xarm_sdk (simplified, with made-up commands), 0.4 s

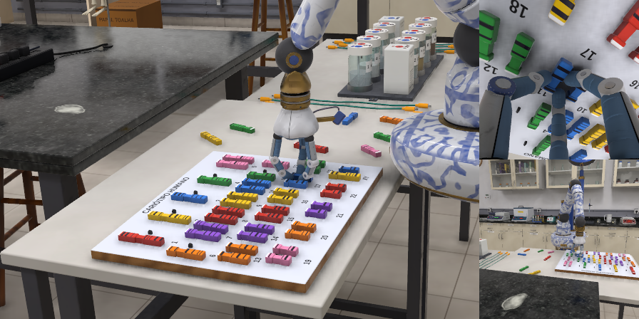R 391 191 886, 1 -1 -100, -2 100 -1, 17, tips 0 -19 146, 13 8 145, -14 7 145. Base. Camera -128 1631 1506, 38 -85 -35, -92 -39 -5
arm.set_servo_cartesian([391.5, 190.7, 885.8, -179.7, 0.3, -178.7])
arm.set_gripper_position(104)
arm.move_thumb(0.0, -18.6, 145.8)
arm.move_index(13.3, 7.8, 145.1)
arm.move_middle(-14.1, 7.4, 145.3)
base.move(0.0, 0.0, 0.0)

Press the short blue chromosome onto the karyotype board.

arm.set_servo_cartesian([391.6, 190.8, 886.2, -179.7, 0.3, -178.7])
arm.set_gripper_position(88)
arm.move_thumb(0.0, -17.1, 145.8)
arm.move_index(13.3, 6.3, 145.1)
arm.move_middle(-13.1, 6.9, 145.3)
base.move(-0.1, -0.1, 0.0)
